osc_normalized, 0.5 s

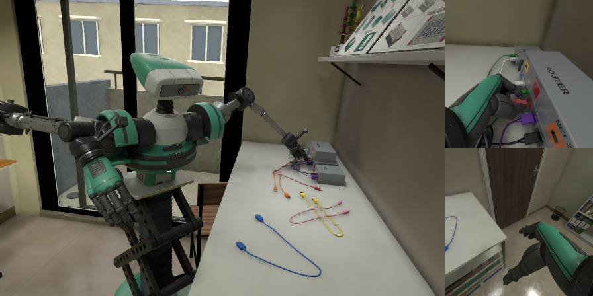R 415 -336 215, 15 44 -88, 94 -34 -1, 96, tips 15 -12 123, 21 106 124, 4 106 125, -13 107 122, -28 104 102. L 196 868 36, 50 46 -73, 70 -71 2, 0, tips 12 -39 124, 22 -57 127, 7 -45 62, -10 -43 56, -22 -42 51. Base. Camera 1019 -632 568, -68 67 -29, 69 72 5

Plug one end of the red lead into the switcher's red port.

[0.000, 0.000, 0.000, 0.000, 0.000, 0.000, -1.00, 0.000, 0.000, 0.000, 0.000, 0.000, 0.000, 0.000, 0.000, 0.000, 0.000, 0.000, 0.000, 0.000, 0.000, 0.000, 0.019, -0.002, -0.016, 0.000, 0.000, 0.000, 1.00, 0.006, -0.085, -0.050, 0.017, 0.082, -0.060, 0.000, 0.000, 0.000, 0.000, 0.000, 0.000, 0.000, 0.000, 0.000, 0.000, 0.000, 0.000]
